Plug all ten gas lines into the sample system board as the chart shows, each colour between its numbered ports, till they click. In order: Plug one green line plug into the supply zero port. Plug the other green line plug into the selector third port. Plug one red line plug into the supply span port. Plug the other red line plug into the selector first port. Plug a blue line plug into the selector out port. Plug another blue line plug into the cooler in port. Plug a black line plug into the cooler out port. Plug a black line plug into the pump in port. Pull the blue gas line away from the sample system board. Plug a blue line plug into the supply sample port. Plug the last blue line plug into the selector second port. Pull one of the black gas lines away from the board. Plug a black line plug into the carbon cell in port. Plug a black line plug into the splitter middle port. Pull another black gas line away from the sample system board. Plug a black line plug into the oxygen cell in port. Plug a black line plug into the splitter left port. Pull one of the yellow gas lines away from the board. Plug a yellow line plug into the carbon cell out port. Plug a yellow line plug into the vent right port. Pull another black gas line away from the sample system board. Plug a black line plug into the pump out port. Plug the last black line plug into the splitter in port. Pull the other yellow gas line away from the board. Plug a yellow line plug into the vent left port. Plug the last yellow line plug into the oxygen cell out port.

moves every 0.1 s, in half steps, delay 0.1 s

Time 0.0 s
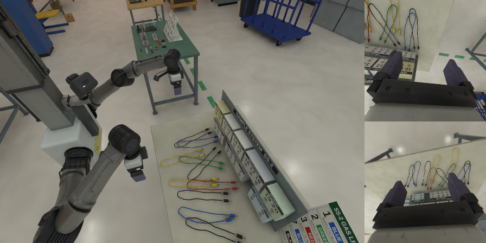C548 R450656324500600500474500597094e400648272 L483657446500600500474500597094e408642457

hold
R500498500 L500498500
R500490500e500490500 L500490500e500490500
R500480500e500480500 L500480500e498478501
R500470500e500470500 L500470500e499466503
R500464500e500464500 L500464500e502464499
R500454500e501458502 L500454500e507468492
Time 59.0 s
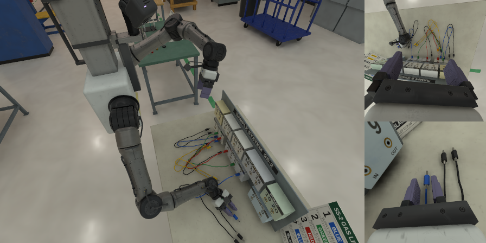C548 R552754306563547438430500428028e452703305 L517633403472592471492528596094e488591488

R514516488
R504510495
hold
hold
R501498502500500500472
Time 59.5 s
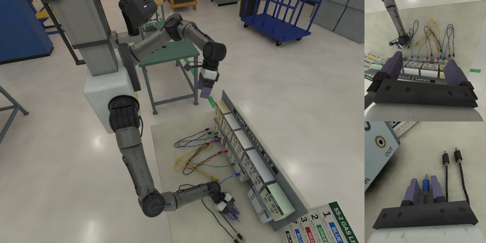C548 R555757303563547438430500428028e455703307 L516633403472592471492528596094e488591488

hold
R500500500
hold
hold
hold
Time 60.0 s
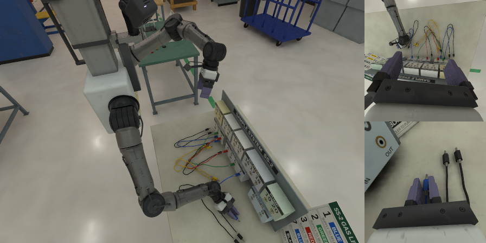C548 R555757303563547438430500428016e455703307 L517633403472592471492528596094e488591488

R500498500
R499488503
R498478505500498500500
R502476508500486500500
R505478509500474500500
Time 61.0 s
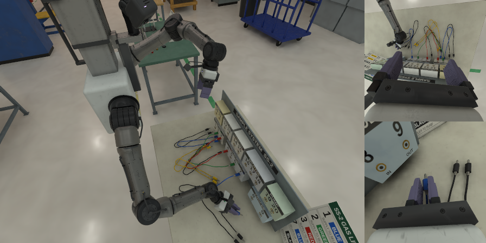C548 R557749307578547459454500411015e452695297 L517633404472592471492528596094e488591488

R510486517500464500500
R510486517500464500500
R510484517500462500500
R509482516500462500500
R509484516501464502500
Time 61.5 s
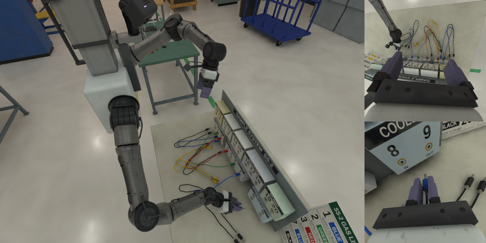C548 R560745312588547488486500401015e453685289 L517633404472592471492528596094e488591488

R507486517501464502500
R510486517500464500500
R512486516500466500500
R516488516502472499500
R522496515502484499500
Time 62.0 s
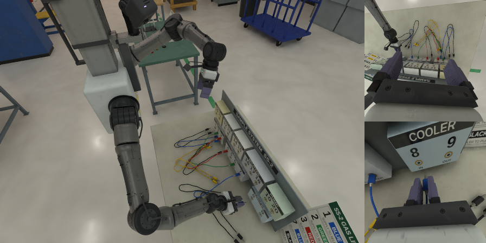C548 R562741316586547517519500402015e456678285 L516633403472592471492528596094e488591488

R526504513
R518504508
hold
hold
hold
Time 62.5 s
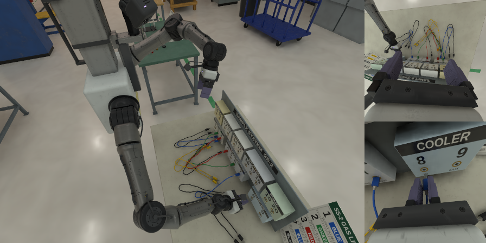C548 R567741318585547523526500403015e460678287 L517633404473592471492528596094e488591488

hold
hold
hold
R514500508498498501500
R528500514
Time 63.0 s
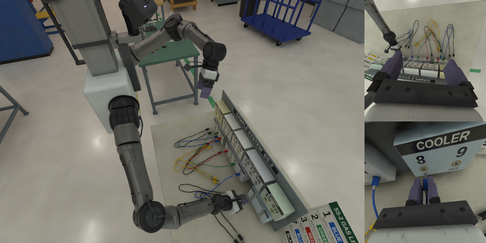C548 R567741318585547523526500403015e460678287 L516633403472592471492528596094e488591488

R534496511
R525498504
R521496504
R526494506
R526494506
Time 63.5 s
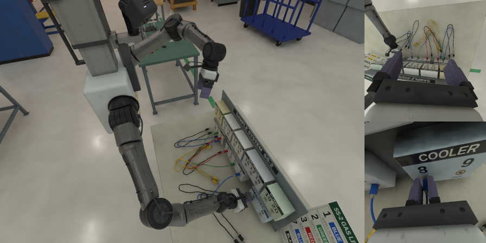C548 R573741320584548524527500404015e467677289 L516633403472592471492528596094e488591488

R529492507
R529490507
R522490506
R516492505
R508494502
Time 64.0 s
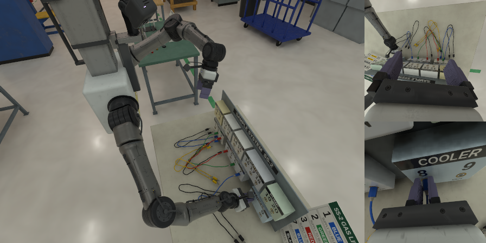C548 R574741321584549523527500404015e470676289 L516634403472591471492528596094e488591488

hold
R508496502
hold
hold
R504498502501500497510
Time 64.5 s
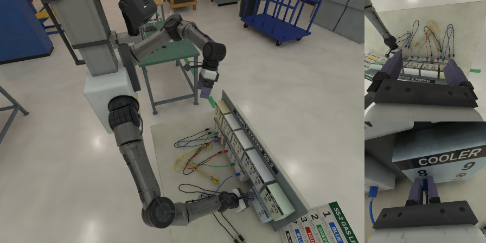C548 R574741321584548523527500404015e469677289 L516633403472592471492528596094e488591488

R500498500501500497507
hold
hold
hold
R497500499
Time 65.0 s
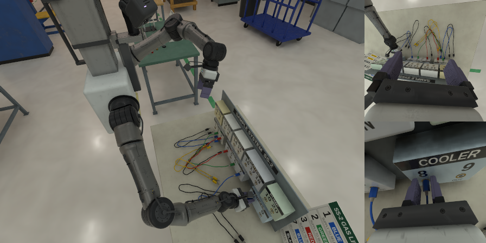C548 R575741321585547523527500404023e468677289 L517633404472592471492528596094e488591488

R492488498
R486476496
R482472489500508500500
R478478482500518500500
R480490477500528500503
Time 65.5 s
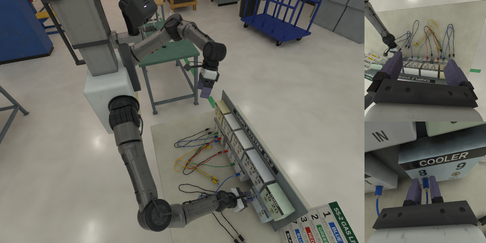C548 R571736319586547520523500403022e466674286 L517633403472592471492528596094e488591488

R481502471500534500500
R482510469500536500500
R482512469500536500500e482522505
R482514469500536500500e482526508
R481514467500536500500e487524510
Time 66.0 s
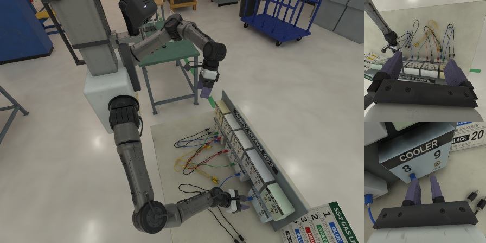C548 R566738311588548493492500400025e461674285 L517633403472592471492528596094e488591488

R484512468499536498500e492522509
R482512469499536498500
R482514469500536500500
R479514468500538500500
R481512467500538500500
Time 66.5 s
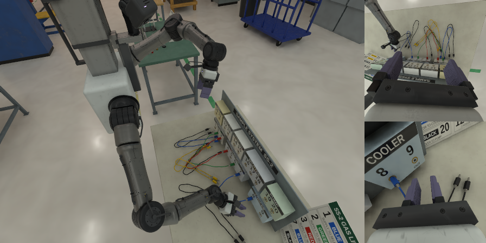C548 R561741303581547465460500408025e459680287 L517633404472592471492528596094e488591488

R480512470500536500500
R480512470500536500500
R479514468500536500500
R479514471500536500500
R479514471498536501500
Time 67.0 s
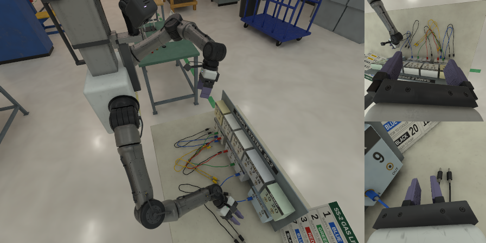C548 R556745294565547440432500427025e458687292 L517633404472592471492528596094e488591488

R481518471498532501500
R487524473500524500500
R494528478499514498500
R499528487
R500518496
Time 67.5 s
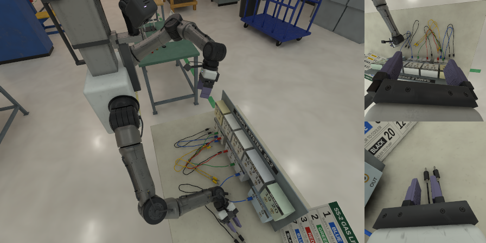C548 R552751288550547427418500443025e459693297 L517633403472592471492528596094e488591488

hold
R500500500
hold
R502502499
R507508492
R513514483
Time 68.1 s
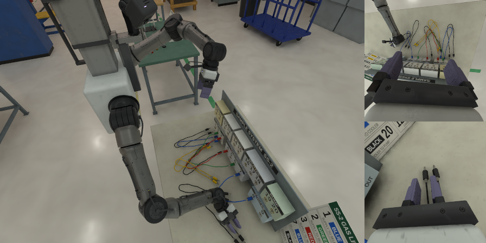C548 R552752287550546427418500443025e459694298 L517633403472592471492528596094e488591488

R518518476
R518520476
R512516484
R502510495501500502500
hold
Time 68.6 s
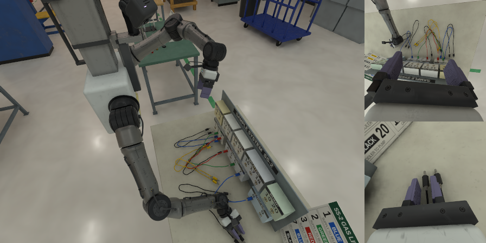C548 R556757282550547427418500443025e462696301 L517633404473592471492528596094e488591488

R500500500
hold
R501500502500500500475
hold
R500500500
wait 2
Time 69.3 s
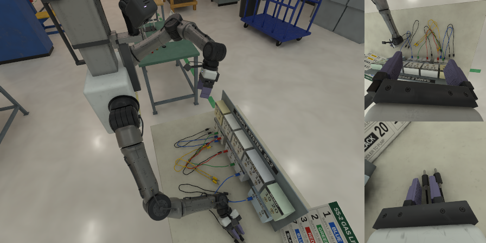C548 R556757282550547427418500443017e463696301 L517633403472592471492528596094e488591488

hold
hold
hold
R498494501
R499482503
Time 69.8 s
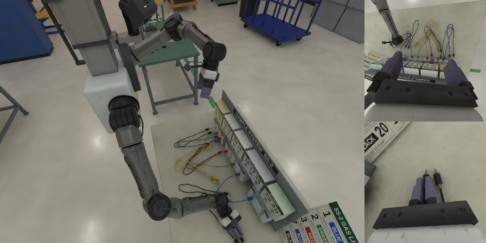C548 R556757282550547427418500443006e463696301 L517633403472592471492528596094e488591488

R500474504500496500500
R504474507500486500500
R506478506500476500500
R507482508500470500500
R508486509500466500500
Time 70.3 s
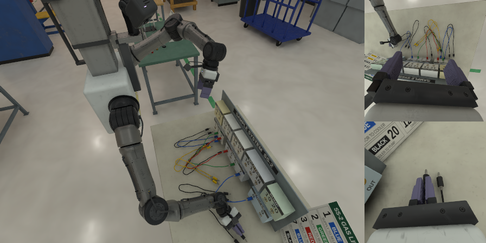C548 R557751284559547434425500433006e460691296 L517633404472592471492528596094e488591488

R510486513500464500500
R510486513500462500500
R511488515500462500500
R511488515502464499500
R512488516502464499500
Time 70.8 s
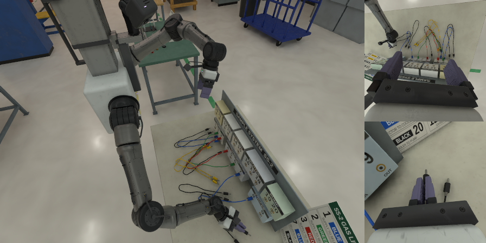C548 R559747287577547457451499413006e458682288 L517633403472592471492528596094e488591488

R511488515500464500500
R511488515500464500500
R511488515500464500500
R509488516500464500500
R508488514500464500500
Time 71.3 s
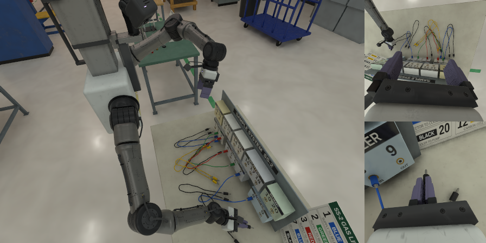C548 R562744291587547484482500402006e457676284 L517633404472592471492528596094e488591488

R508490514500464500500
R509490516500464500500
R508490518500464500500
R509490516500468500500
R511492512500474500500
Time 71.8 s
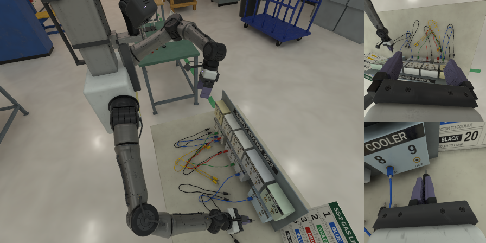C548 R564741296587547513515500401006e454677284 L517633403472592471492528596094e488591488

R519496512502482499500
R525502511
R522504510500498500500
hold
hold
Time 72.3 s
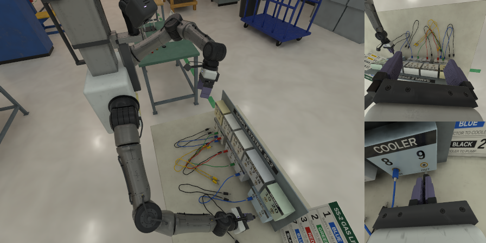C548 R569741298585547523526500403006e457682288 L517633404473592471492528596094e488591488

R499500498
hold
hold
R510502506499492503500
R519502510499486503500
R522500510
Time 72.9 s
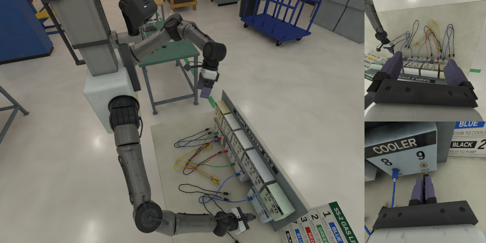C548 R570742298584548524528500404006e458682289 L516633403472592471492528596094e488591488

R515500505500496500500
R511500503
R511500503
R513500502
R514498501
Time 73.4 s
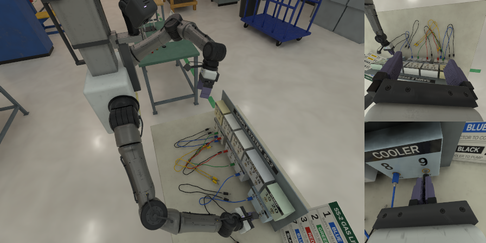C548 R574742300583548528533500405006e462684291 L516633403472592471492528596094e488591488

R514496504
R515496503
hold
hold
hold
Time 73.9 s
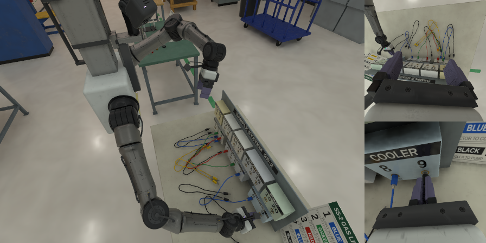C548 R575742300582549529533500405006e464684292 L516633403472592471492528596094e488591488

R504498502
R500500500500500500522
hold
hold
hold
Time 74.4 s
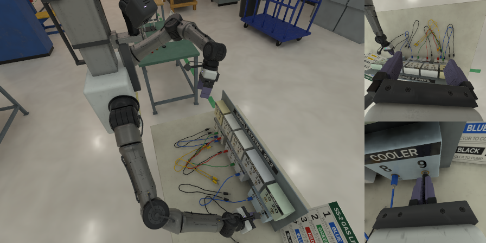C548 R575742300582549528533500406006e464683291 L517633404472592471492528596094e488591488

hold
hold
R499500498
hold
R500500500
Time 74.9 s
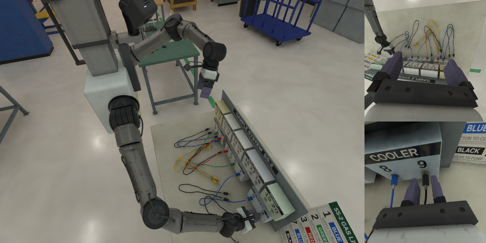C548 R575742300582549529533500405028e463684291 L517633403472592471492528596094e488591488

R505500502501504497500
R511498503501508497500
R512500505501510497500
R511498503501508497500
R505500502
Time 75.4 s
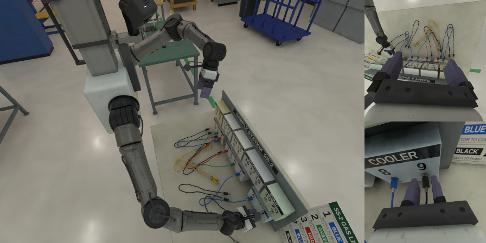C548 R577742300585547525528500404028e464684292 L517633404472592471492528596094e488591488

R501498502500502500500
hold
R502500499500500500472
R500502500500500500500
hold
